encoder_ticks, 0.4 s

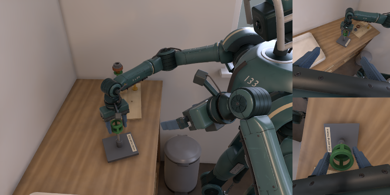R joints 73 20 -76 66 -108 91 -76, 564 -123 131, -1 -1 -100, 87 50 -1, 61. L joints 63 69 -14 141 -77 82 19, 336 178 449, 54 -56 -63, -76 -64 -9, 110. Torso joints 447. Base. Camera 417 690 905, 2 -79 -61, -100 1 -4
2881,2275,1184,2801,823,3088,1185,61,2767,2831,1888,3647,1173,2986,2264,110,447,0,0,2048

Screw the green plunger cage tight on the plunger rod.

2893,2280,1161,2805,840,3074,597,61,2767,2831,1888,3647,1173,2986,2264,110,447,0,0,2048
